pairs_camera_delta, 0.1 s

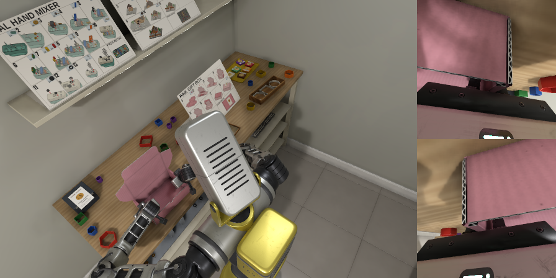R -160 213 1327, -34 29 89, -66 61 -45, 20. L -309 347 1225, -35 29 89, -66 60 -45, 20. Base. Camera 1133, -10 -66 -74

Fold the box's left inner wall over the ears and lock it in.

R: position x=+0 y=+0 z=+1 rotation rx=+0.4 ry=-0.5 rz=+0.5 grip=+3 | L: position x=+0 y=+0 z=-1 rotation rx=+0.5 ry=-0.2 rz=+0.6 grip=+3 | base forward=+0 left=+0 turn_left=+0.0
